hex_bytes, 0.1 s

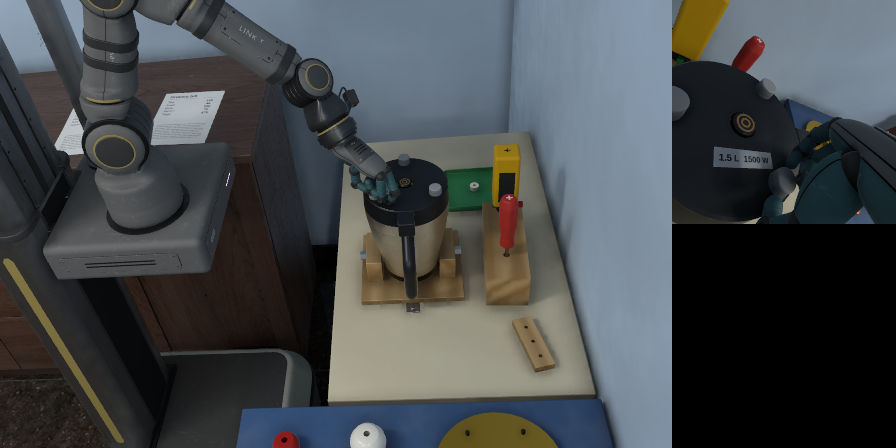R -31 752 880, 0 100 0, 71 0 -70, 18, tips 13 18 90, 14 61 90, 5 37 63. Base. Camera 952, -9 67 74, 99 13 0

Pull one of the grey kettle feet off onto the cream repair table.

800800800800800800D988008008008017F1800800800800800800800
